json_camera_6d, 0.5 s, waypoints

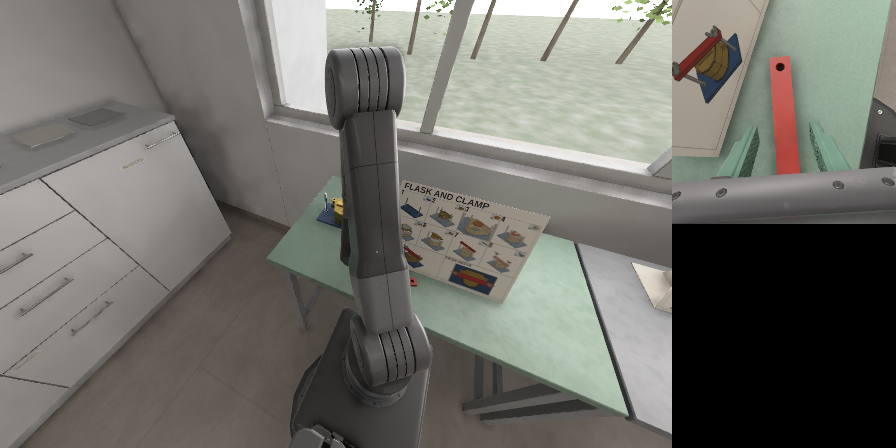R 169 161 753, 50 63 60, -9 73 -68, 53. Base. Camera 1563, 0 -68 -73
{"arm": {"position": [0.169, 0.161, 0.753], "rotation": [0.860, -0.284, -0.423, -0.095, 0.727, -0.680], "gripper": 0.053}, "base": [0.000, 0.000, 0.000]}

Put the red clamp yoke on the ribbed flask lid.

{"arm": {"position": [0.167, 0.185, 0.778], "rotation": [0.864, -0.278, -0.419, -0.096, 0.727, -0.680], "gripper": 0.053}, "base": [0.000, 0.000, 0.000]}
